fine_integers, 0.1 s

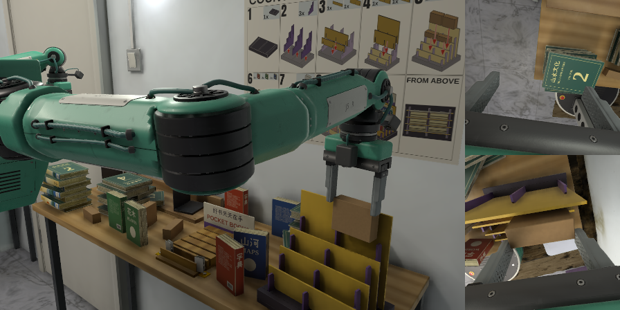R 494 -646 1028, 0 1 -100, -8 -100 -1, 82. L 442 490 1096, 1 0 -100, 0 -100 0, 110. Base. Camera -147 -945 1283, 70 67 -24, 69 -73 -1
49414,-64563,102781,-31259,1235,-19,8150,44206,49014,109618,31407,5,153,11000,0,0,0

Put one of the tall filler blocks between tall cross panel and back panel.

49822,-64742,102023,-31289,1237,-189,7563,44225,49017,109610,31408,5,150,11000,15,-11,0
